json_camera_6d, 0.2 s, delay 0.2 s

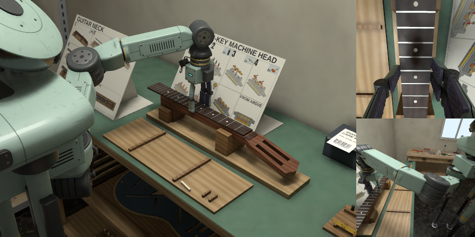R 68 -49 1490, -1 85 52, 72 -36 59, 51. Base. Camera 1718, 0 -85 -52
{"arm": {"position": [0.068, -0.049, 1.490], "rotation": [-0.693, -0.381, 0.613, 0.721, -0.358, 0.593], "gripper": 0.051}, "base": [0.000, 0.000, 0.000]}

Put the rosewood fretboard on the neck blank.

{"arm": {"position": [0.068, -0.049, 1.490], "rotation": [-0.693, -0.381, 0.613, 0.721, -0.358, 0.593], "gripper": 0.066}, "base": [0.000, 0.000, 0.000]}
